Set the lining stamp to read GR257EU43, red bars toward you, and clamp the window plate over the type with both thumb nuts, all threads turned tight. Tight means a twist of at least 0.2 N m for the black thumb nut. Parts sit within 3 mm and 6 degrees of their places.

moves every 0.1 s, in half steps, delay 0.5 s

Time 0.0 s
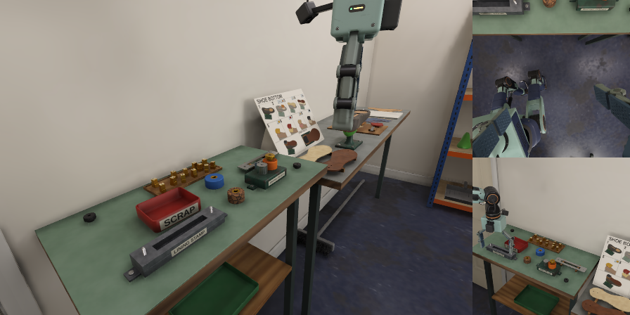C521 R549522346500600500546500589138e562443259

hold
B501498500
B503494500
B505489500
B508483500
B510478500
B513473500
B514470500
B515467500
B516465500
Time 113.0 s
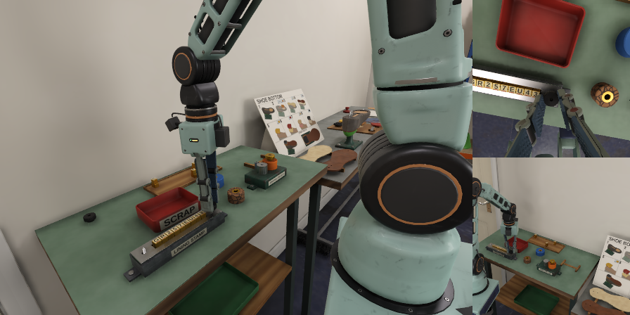C521 R486568365500600500536500593025e540444322

R500500500500616500500
R500500500500618500500
R500500500500620500500
R500502500500618500500
R500502500500618500500
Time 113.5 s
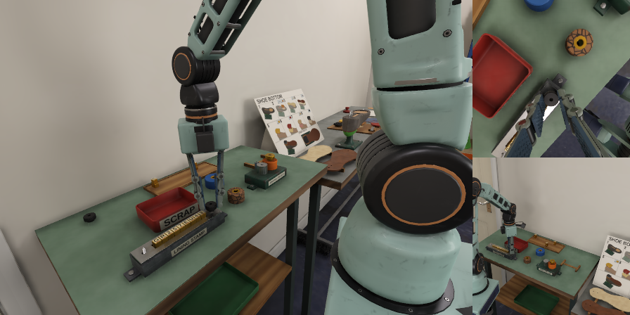C521 R486568365500600500600500508025e539444321

R500500500500620500500
R500500500500614500500
R500500500500594500500
R500500500500562500510
R500500500500512500508
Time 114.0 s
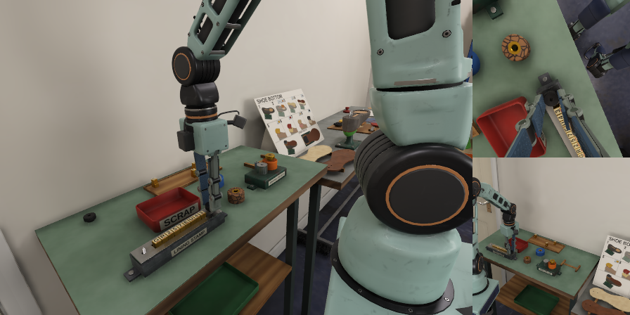C521 R486568365500600500541500409025e539444321

R500500500500460500500
R500500500500420500500
R500500500500394500500
R500500500500384500500
R500500500500380500500
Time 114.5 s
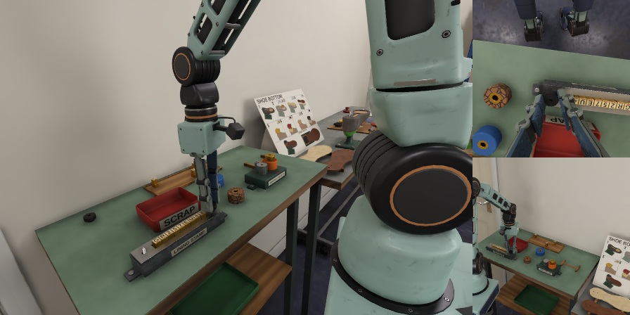C521 R486568365500600500463500407026e538444320

R500500500500382500500
R500500500500384500500
R500500500500382500500
R500500500500382500500
R500500500500382500500
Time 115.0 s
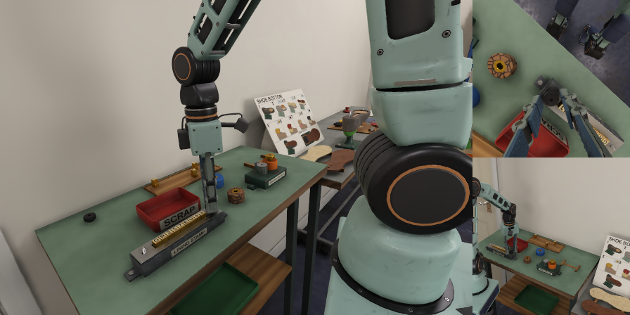C521 R486568365500600500547500412033e539444321

R500500500500382500500
R500500500500382500500
R500500500500380500500
R500500500500382500500
R498500501500382500500
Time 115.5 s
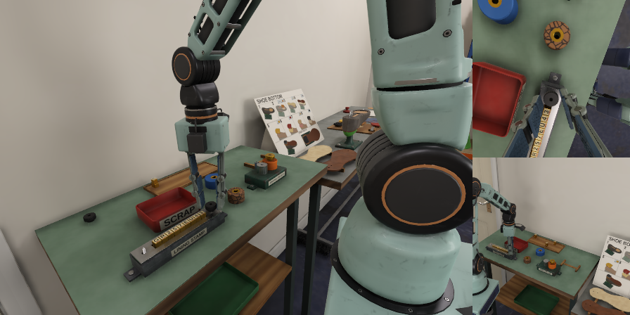C521 R486568365500600501600500503033e539444321

R498500501500380500500
R500500500500380500500
R502500499502384499500
R500500500502382499500
R500500500500382500500
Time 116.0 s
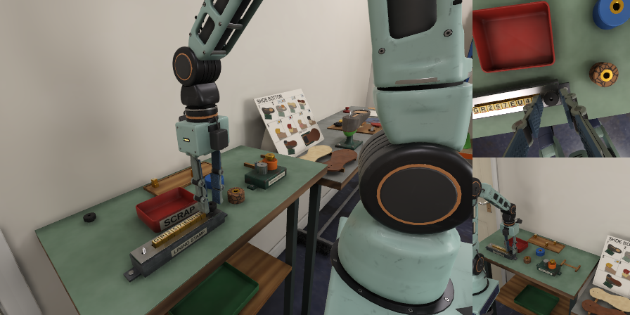C521 R486568365500600500541500591033e540444322

R500500500500384500500
R500500500500384500500
R500500500500384500500
R500500500500384500500
R500500500500384500500
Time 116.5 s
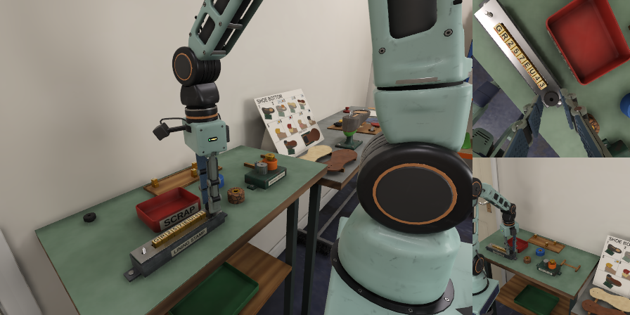C521 R486568365500600501444500583033e540444322

R500500500500408500500
R500500500500434500500
R500500500500464500500
hold
hold
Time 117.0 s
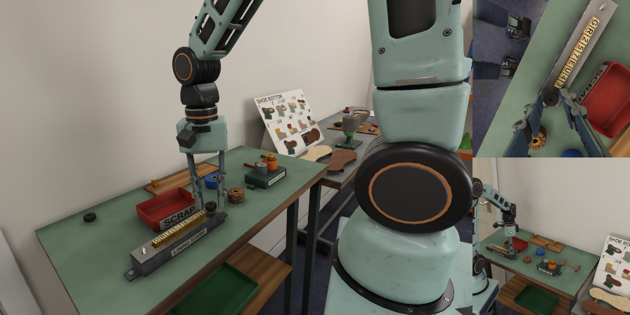C521 R486568365500600500403500476033e540444323

R500500500500526500466
R500500500500554500500
R500500500500582500500
R500500500500606500500
R500500500500616500500
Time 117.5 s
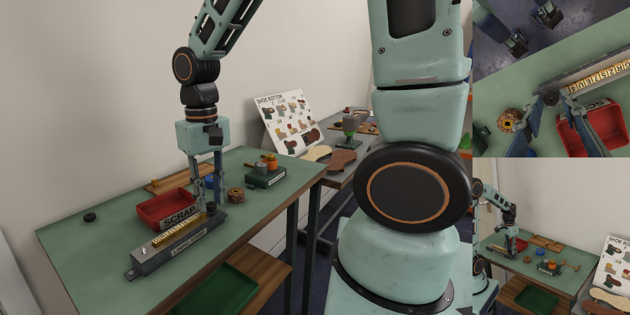C521 R486568365500600500422500438033e540444323

R500500500500618500500
R500500500500618500500
R500500500500618500500
R500500500500620500500
R500500500500616500500
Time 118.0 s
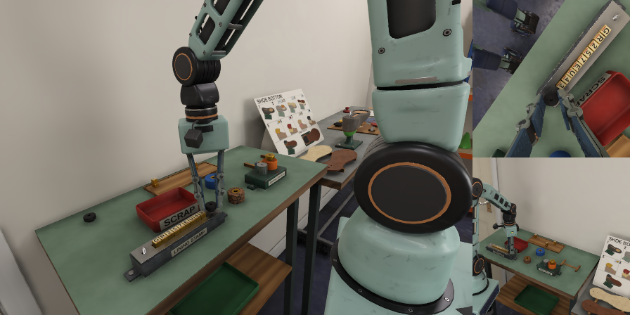C521 R486568365500600500400500504025e540444323

R500500500500618500500
R500500500500620500500
R500500500500618500500e494500492
R500500500500620500500
R500500500500620500500
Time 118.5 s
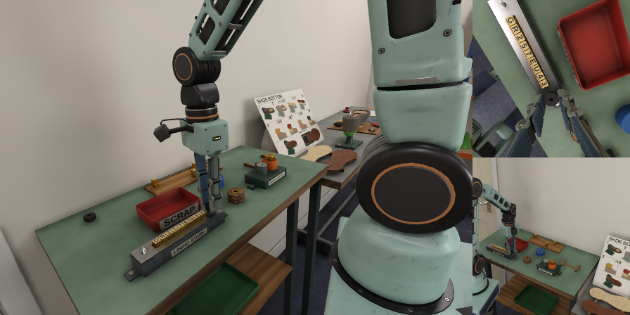C521 R486569365500600500459500591025e540444322

R500500500500616500500
R500500500500618500500
R500500500500618500500
R500500500500620500500
R500500500500618500500
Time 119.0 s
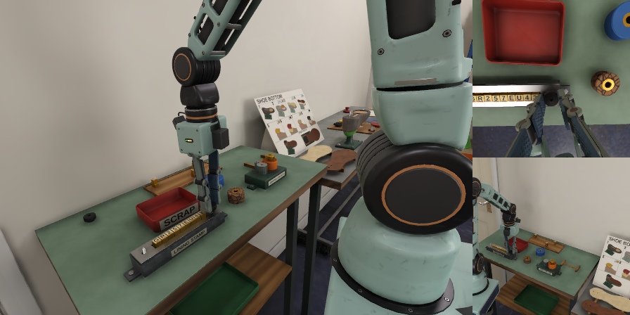C521 R486569365500600500556499583025e539444321

R500500500500616500500
R500500500500620500500
R500500500500618500500
R500500500500620500500
R500500500500620500500
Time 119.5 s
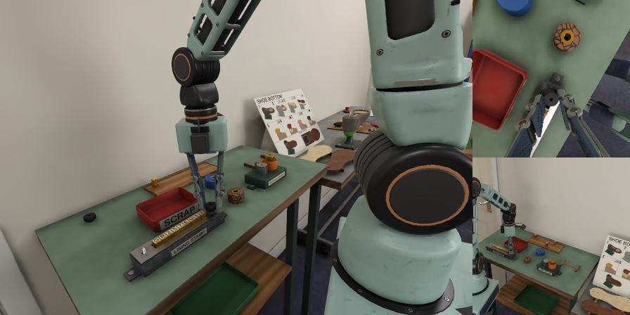C521 R486569365500600500599500485025e538444321

R500500500500614500500
R500500500500594500500
R500500500500562500510
R500498500500512500509
R500498500500462500500
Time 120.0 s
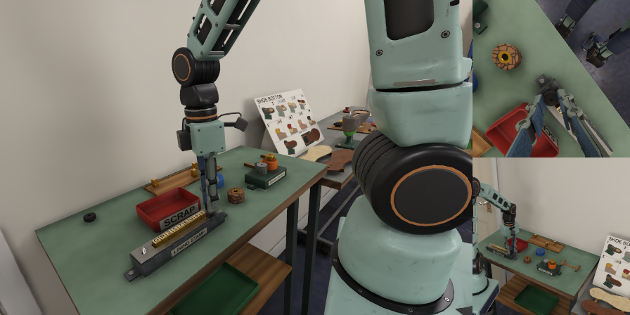C521 R486569365500600500520500402025e538444320

R500500500500420500500
R500500500500394500500
R500500500500382500500
R500500500500380500500
R500500500500380500500
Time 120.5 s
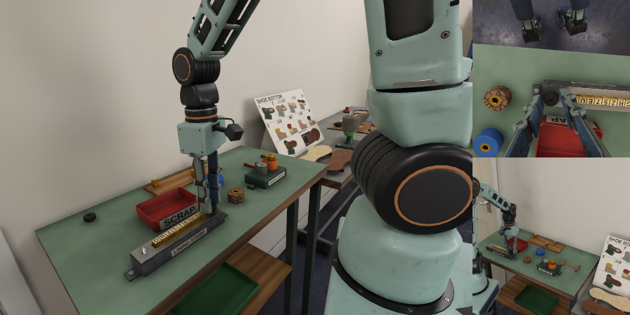C521 R486568365500600500469500405034e538444320

R500500500500382500500
R500500500500382500500
R500500500500384500500
R500500500500382500500
R501500502500384500500
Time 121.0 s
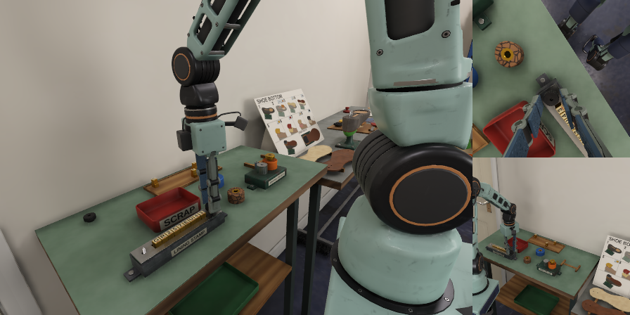C521 R486568365500600500565500424034e538444321

R500500500500382500500
R500500500500380500500
R500500500500382500500
R500500500500382500500
R500500500500382500500
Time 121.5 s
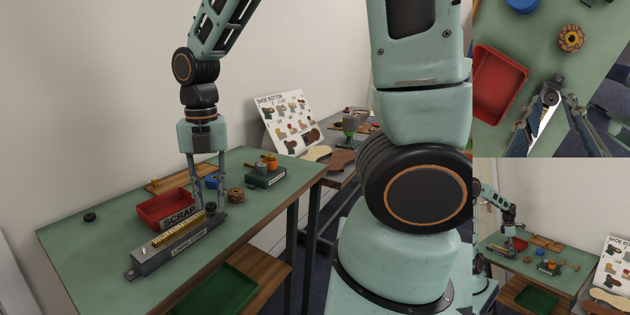C521 R486569365500600500597500525034e539444321

R500500500500384500500
R500498500500384500500
R500498500500382500500
R500500500502382499500
R500502500502380499500
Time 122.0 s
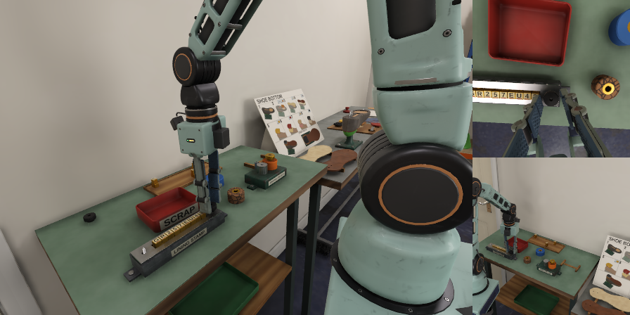C521 R486569365500600500518500598034e540444322

R500500500500382500500
R500500500500382500500
R500500500500382500500
R500500500500386500500
R500500500500408500500
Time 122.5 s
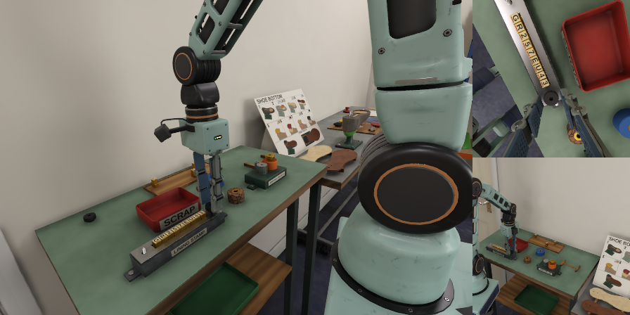C521 R486568365500600501420500560034e540444322

R500500500500434500500
R500500500500464500500
hold
hold
R500500500500526500466
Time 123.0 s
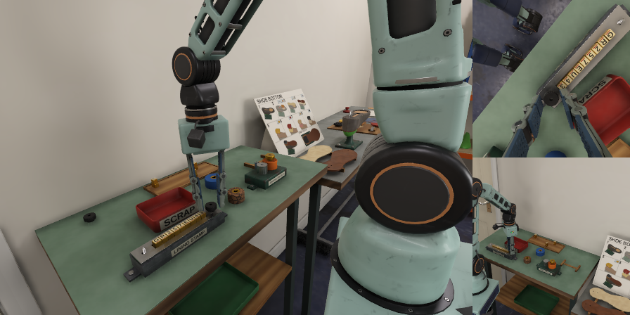C521 R486568365500600500410500457034e540444323

R500500500500554500500
R500500500500584500500
R500500500500606500500
R500500500500616500500
R500500500500616500500
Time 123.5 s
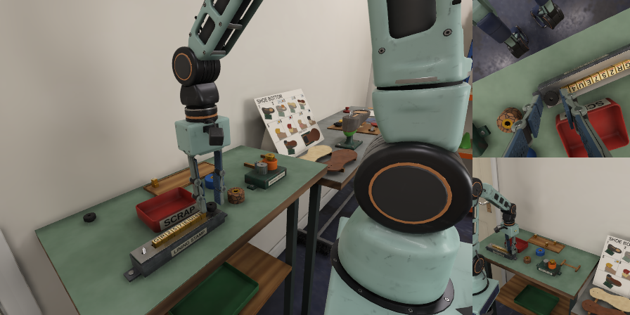C521 R486568365500600500422500437034e540444323

R500500500500620500500
R500500500500618500500
R500500500500618500500
R500500500500620500500
R500500500500618500500
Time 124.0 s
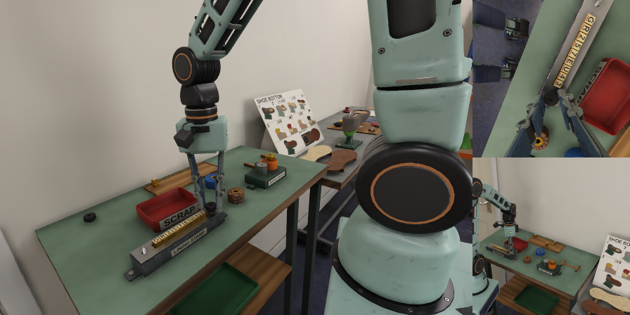C521 R486568365500600500403500525025e540444323

R500500500500618500500
R500500500500616500500
R500500500500618500500
R500500500500618500500
R500500500500618500500
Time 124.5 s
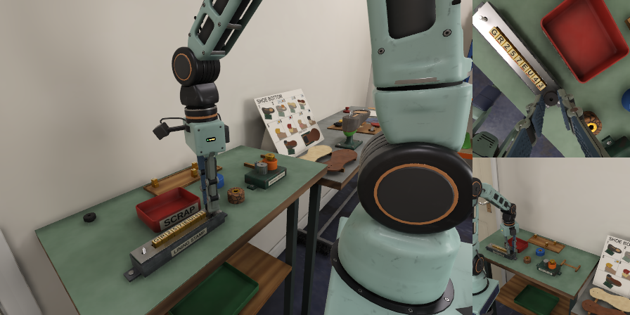C521 R486569365500600500470500595025e540444322

R500500500500616500500
R500500500500618500500
R500500500500620500500
R500500500500618500500
R500500500500618500500
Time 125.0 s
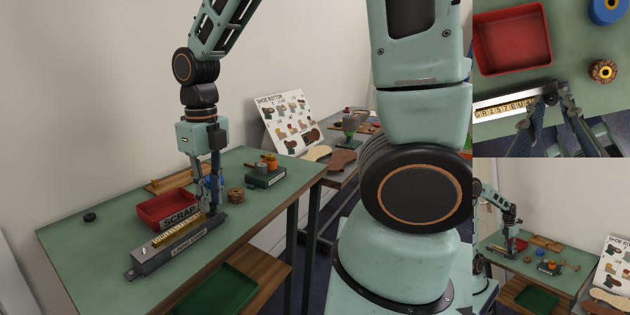C521 R486569365500600500580500560025e539444322

R500500500500616500500
R500500500500616500500e494500492
R500500500500618500500
R500500500500618500500
R500500500500616500500
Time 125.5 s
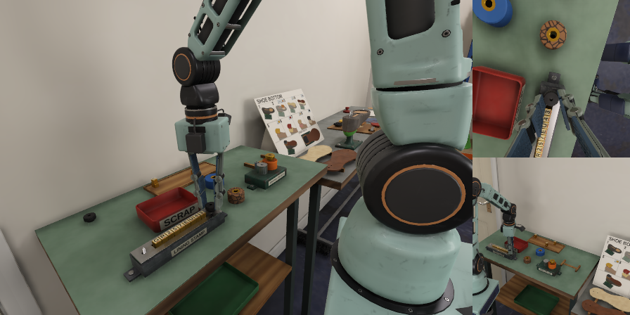C521 R486569365500600500589500454025e539444321

R500500500500594500500
R500500500500564500510
R500500500500512500508
R500498500500460500500
R500498500500418500500
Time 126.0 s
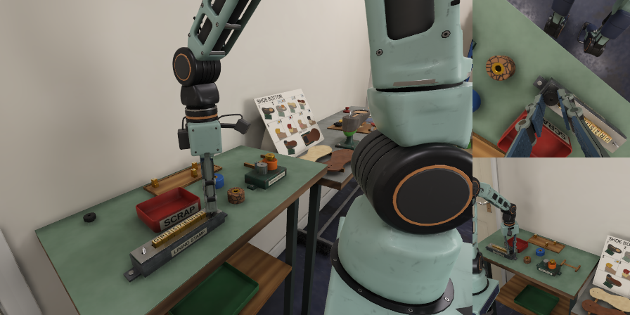C521 R486569365500600500509500400025e538444320

R500500500500394500500
R500500500500384500500
R500500500500382500500
R500500500500380500500
R500500500500384500500
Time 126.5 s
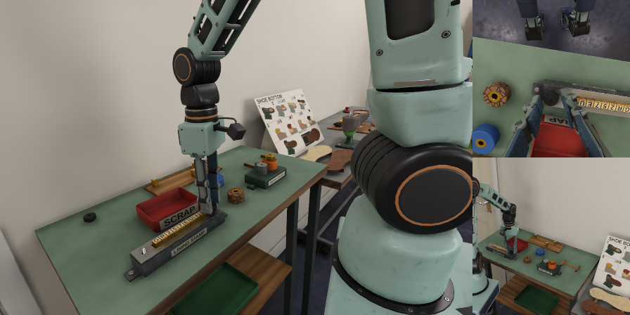C521 R486568365500600500483500401034e538444320

R500500500500382500500
R500500500500380500500
R500500500500384500500
R500500500500382500500
R501500502500382500500
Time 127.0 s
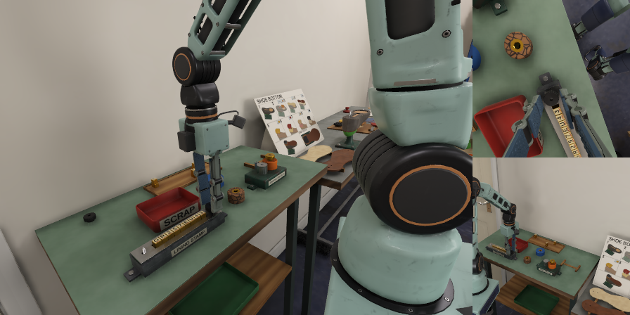C521 R486569365500600500580500440034e539444321

R500500500500382500500
R500500500500382500500
R500500500500382500500
R500500500500384500500
R500498500500382500500
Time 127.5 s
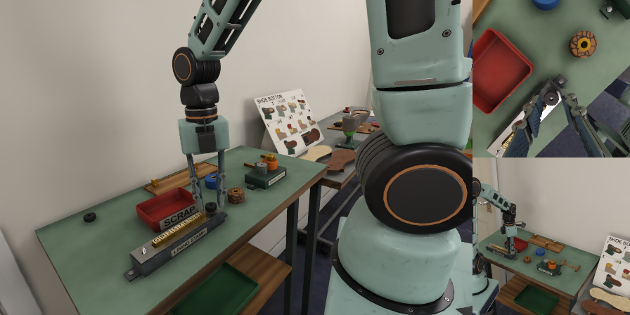C521 R486569365500600500589500546034e539444321

R500500500500382500500
R500500500500382500500
R500500500500382500500
R500500500500380500500
R500500500500382500500
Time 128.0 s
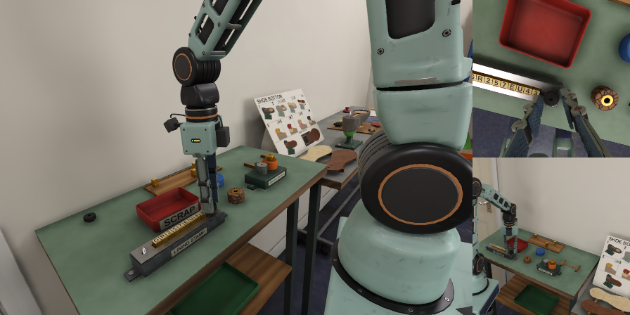C521 R486569365500600500497500600034e540444322

R500500500500382500500
R500500500500382500500
R500500500500386500500
R500500500500406500500
R500500500500434500500
